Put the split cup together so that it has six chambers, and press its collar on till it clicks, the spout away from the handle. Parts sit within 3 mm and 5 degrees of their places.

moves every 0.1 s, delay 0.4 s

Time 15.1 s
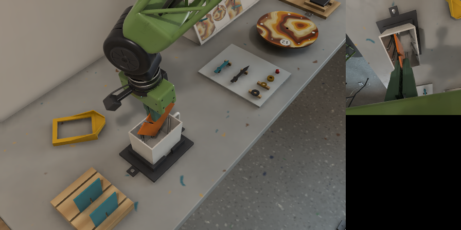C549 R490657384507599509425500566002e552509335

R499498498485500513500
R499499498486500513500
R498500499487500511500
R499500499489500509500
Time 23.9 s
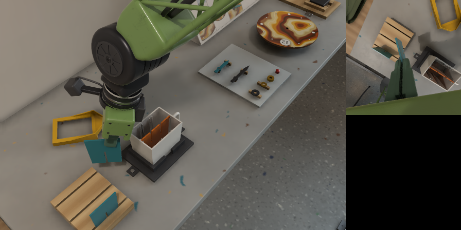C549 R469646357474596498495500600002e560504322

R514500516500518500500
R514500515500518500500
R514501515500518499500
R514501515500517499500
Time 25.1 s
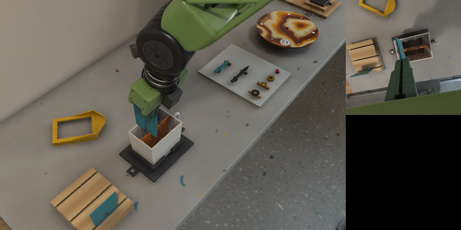C549 R487647377480597517565500576002e567502325

R500504500
R500509500501500499500
R499512500
R499513499
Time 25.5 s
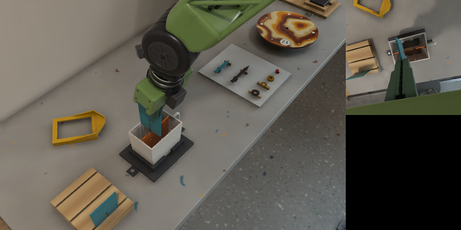C549 R489649379480597517566500575002e566502326

R500516500
R500521500
R500523500
R500523500
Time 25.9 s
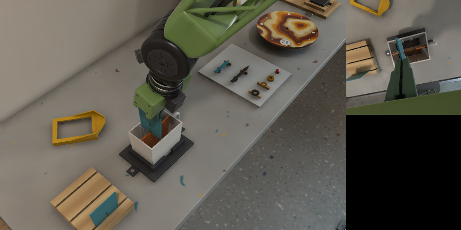C549 R489653379481597518566499575002e564503327

R500522500
R500520500
R500514500
R500510500
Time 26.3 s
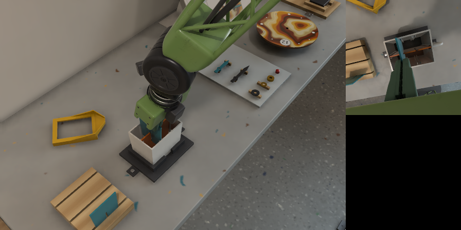C549 R489661379481597518566499575002e558506331

hold
hold
R500500500
hold
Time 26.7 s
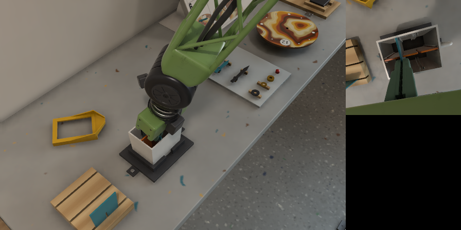C549 R489670379481597518566499575002e551510335

R500500500500501500514
R500500500500501500508
hold
hold
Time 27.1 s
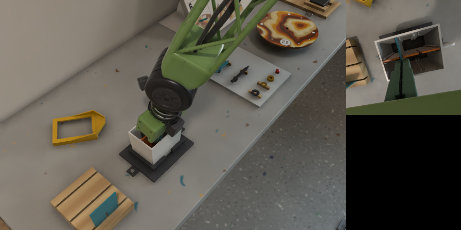C549 R489671379481597518566499575002e551510336

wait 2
R500490500
R500480499500499500500
R497475493500494501500
R493478488500489501500
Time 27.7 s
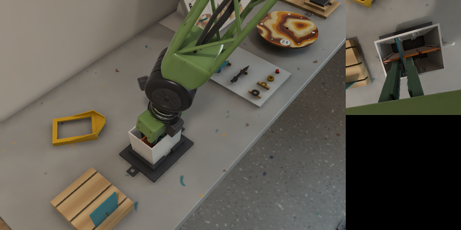C549 R489671379481597518567499574014e550510336

R491485485500485500500
R491492484500482500500
R490498484500481501500
R490498484500481501503
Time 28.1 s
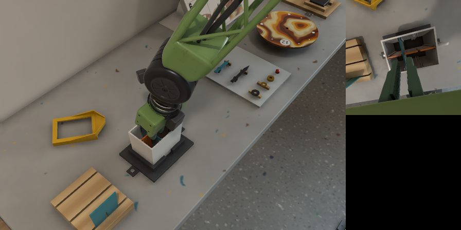C549 R489664378480597517564500577014e556507332

R490498483500482501500
R490499483500482501500
R491500483500481501500
R490500484500481501500
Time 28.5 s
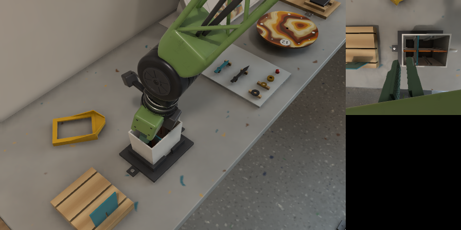C549 R485660371476596512542499591014e558505328

R490500483500481501500
R491500483499481501503
R491500483499481501500
R491500483500481501504
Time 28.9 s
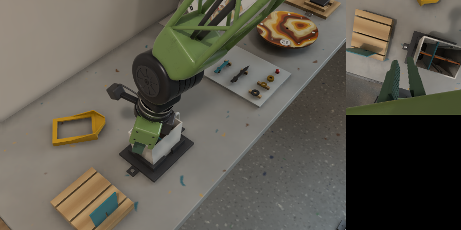C549 R480659364472596505516499599017e558505327

R491500483500482501500
R491500483499482501500
R491500483499481501500
R490501483499481501500
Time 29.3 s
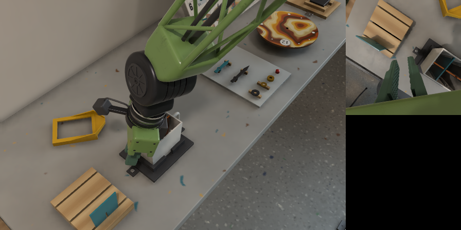C549 R476659357471596496487500599020e556506326

R491501484499481500500
R491502484499482500503
R491503483499482501500
R491505484500483501500
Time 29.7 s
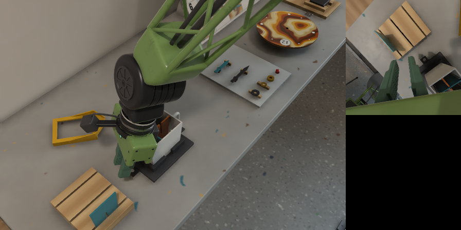C549 R472659349472595488460500592022e553507325

R494508488500486501500
R496511491499491500500
R498508495499496500500
hold
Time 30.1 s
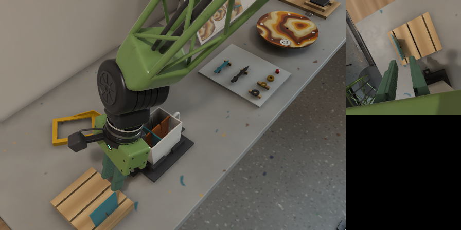C549 R468660342476595480436500577025e548509325

hold
R500500501500500500500
R500501500
R500506500
